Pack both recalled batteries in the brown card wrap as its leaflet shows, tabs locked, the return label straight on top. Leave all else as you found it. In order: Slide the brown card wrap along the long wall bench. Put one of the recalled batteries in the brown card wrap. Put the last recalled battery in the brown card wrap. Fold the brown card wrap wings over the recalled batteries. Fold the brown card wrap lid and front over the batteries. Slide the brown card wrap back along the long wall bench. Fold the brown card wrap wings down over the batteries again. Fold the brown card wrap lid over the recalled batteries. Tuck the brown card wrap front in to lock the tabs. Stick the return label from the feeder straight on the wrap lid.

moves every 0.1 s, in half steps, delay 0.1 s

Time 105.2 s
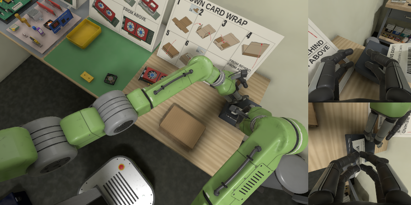C569 R584648287527587541548451573000t519495646i518505646m482506646r482495645e518616207 L590658316582556490489500401030t518523647i518477647m482477646r482522646e474614280

R483476496508500495500
R482474496508500495500
R488484497506500495500
Lr500505502
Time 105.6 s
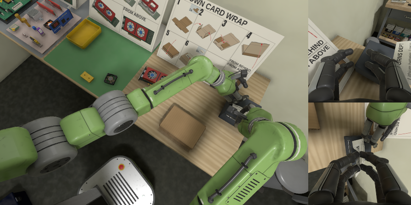C569 R581643286530584545547446570000t519495646i518505646m482506646r482495645e515617204 L590658316582556490489500401030t518523647i518477647m482477646r482522646e474614280

R500502500500500500500
hold
R500500500
hold
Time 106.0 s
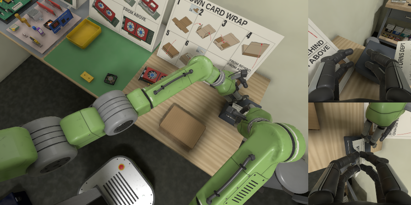C569 R581643287531584546546445570000t519495646i518505646m482506646r482495645e514618204 L590658316582556490489500401030t518523647i518477647m482477646r482523646e474614280

R487502485502500498500t500519489m500471481r500527483 L494516497
R462506456508500495500 L492498499
R437510436513502493500 L476482502501502506500r500505502
R425510433513504491500e422552417 L454470504499502510500
